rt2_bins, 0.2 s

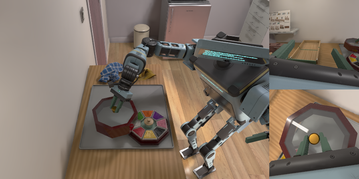R 718 -120 173, 52 17 -84, 30 -95 0, 31. L 430 453 387, 97 -25 -7, -26 -92 -30, 110. Base. Camera 954 577 970, -34 -66 -67, -89 45 0

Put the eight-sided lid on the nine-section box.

0 98 144 137 127 128 151 206 128 128 128 128 128 128 0 128 128 128
